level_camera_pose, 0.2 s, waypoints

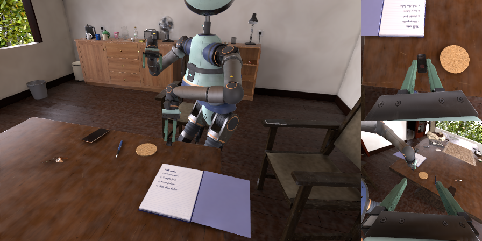R -156 295 1188, 10 45 -89, -98 -11 -16, 80. L -50 544 833, -6 85 -52, -99 2 14, 25. Camera 608, 0 47 88, 100 0 0
R461574547510545411402489484080 L487636458494585448401502514025

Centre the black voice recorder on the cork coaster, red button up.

L474635459482585450407502538018
